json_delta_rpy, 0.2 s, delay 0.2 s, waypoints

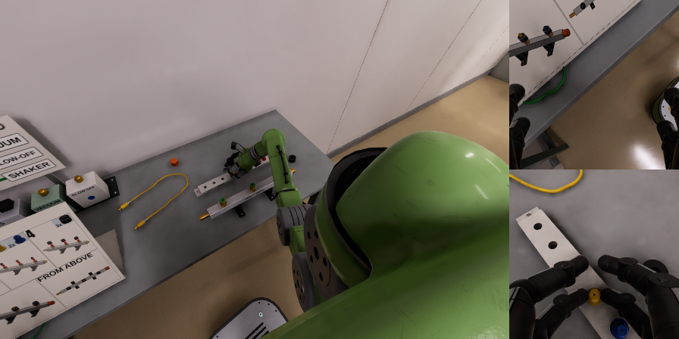R 593 -295 45, 48 49 -73, 72 -70 0, 8, tips 18 -12 146, 18 12 146, -18 13 146, -18 -13 146. L 347 431 109, 50 -35 -79, -73 -66 -18, 126, tips 18 74 147, 18 -74 147, -18 -74 147, -18 74 147. Base. Head -37 52. Camera 93 -45 746, 49 -37 -79, -60 -80 0

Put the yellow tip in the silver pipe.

{"right": {"position": {"x": -20.0, "y": 3.4, "z": 45.0}, "rotation": {"roll": 0.1, "pitch": -0.1, "yaw": 0.2}, "grip": 0.00, "thumb": {"thumb_x": 0.0, "thumb_y": 4.9, "thumb_z": -1.7}, "index": {"index_x": 0.0, "index_y": -6.0, "index_z": -3.3}, "middle": {"middle_x": 0.0, "middle_y": -8.6, "middle_z": -3.3}, "ring": {"ring_x": 0.0, "ring_y": 8.6, "ring_z": -3.3}}, "left": {"position": {"x": -0.1, "y": 0.0, "z": 0.1}, "rotation": {"roll": 0.0, "pitch": -0.1, "yaw": 0.0}}, "base": {"forward": 0.3, "left": 0.7, "turn_left": 0.0}}
